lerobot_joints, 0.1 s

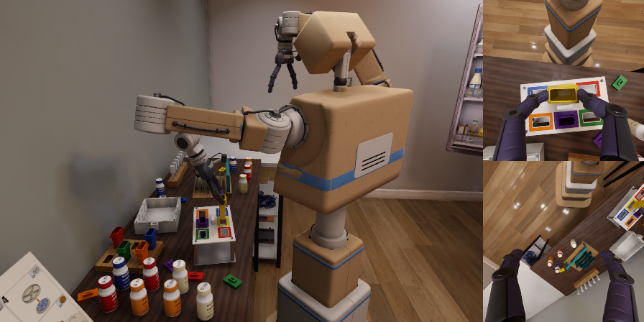R joints 159 -10 -146 67 -67 85 58, 380 -136 513, 2 0 -100, 0 100 0, 126, tips 0 -74 146, 0 74 147. L joints 112 59 -121 122 -63 27 118, 262 277 188, -25 -35 -90, -81 58 0, 41, tips 0 28 146, 0 -29 147. Torso joints 608. Base. Camera -544 837 683, 73 -59 -35, -63 -78 -1
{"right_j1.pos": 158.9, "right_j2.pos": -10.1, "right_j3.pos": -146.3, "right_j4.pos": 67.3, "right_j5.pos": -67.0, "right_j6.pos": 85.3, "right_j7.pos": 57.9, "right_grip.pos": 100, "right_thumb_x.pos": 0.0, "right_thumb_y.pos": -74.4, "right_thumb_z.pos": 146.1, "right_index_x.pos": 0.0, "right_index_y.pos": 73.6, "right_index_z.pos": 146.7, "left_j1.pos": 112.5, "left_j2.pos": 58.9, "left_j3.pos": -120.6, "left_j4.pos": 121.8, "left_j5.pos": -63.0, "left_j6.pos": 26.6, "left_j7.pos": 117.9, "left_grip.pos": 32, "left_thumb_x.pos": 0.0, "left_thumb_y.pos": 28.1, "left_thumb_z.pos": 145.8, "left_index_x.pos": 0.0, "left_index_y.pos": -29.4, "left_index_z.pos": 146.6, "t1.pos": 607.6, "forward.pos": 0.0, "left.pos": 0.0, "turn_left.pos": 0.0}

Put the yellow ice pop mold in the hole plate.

{"right_j1.pos": 158.9, "right_j2.pos": -10.1, "right_j3.pos": -146.3, "right_j4.pos": 67.3, "right_j5.pos": -67.0, "right_j6.pos": 85.2, "right_j7.pos": 57.8, "right_grip.pos": 100, "right_thumb_x.pos": 0.0, "right_thumb_y.pos": -74.4, "right_thumb_z.pos": 146.1, "right_index_x.pos": 0.0, "right_index_y.pos": 73.6, "right_index_z.pos": 146.8, "left_j1.pos": 110.3, "left_j2.pos": 60.5, "left_j3.pos": -120.8, "left_j4.pos": 122.3, "left_j5.pos": -60.9, "left_j6.pos": 23.9, "left_j7.pos": 120.1, "left_grip.pos": 21, "left_thumb_x.pos": 0.0, "left_thumb_y.pos": 14.3, "left_thumb_z.pos": 141.9, "left_index_x.pos": 0.0, "left_index_y.pos": -8.4, "left_index_z.pos": 140.6, "t1.pos": 607.7, "forward.pos": 0.0, "left.pos": 0.0, "turn_left.pos": 0.0}
